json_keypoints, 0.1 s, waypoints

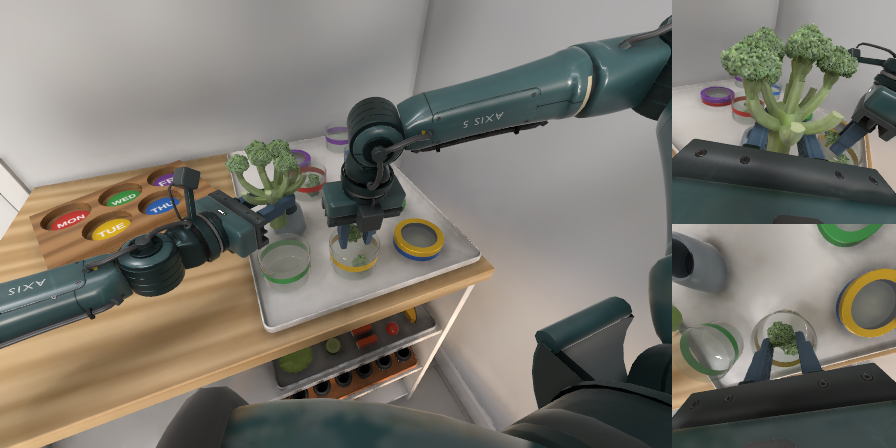R 412 -186 909, 16 0 -99, -12 -99 -2, 32. L 499 -82 966, 50 -86 -10, -86 -50 0, 33. Base. Head -21 43. Camera 106 -30 1264, 68 -27 -69, -37 -93 0
{"right": {"points": [393.2, -185.7, 1027.3, 415.0, -160.0, 909.3, 408.8, -211.6, 908.3]}, "left": {"points": [439.1, 21.3, 978.4, 476.3, -95.1, 966.3, 521.8, -68.7, 966.5]}, "base": [0.0, 0.0, 0.000], "head": [-0.375, 0.754]}

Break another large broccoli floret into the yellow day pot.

{"right": {"points": [393.6, -185.4, 1006.0, 414.4, -165.3, 887.7, 409.0, -206.0, 887.0]}, "left": {"points": [439.5, 21.2, 978.6, 482.4, -92.0, 966.7, 516.6, -72.1, 966.9]}, "base": [0.0, -0.2, 0.000]}
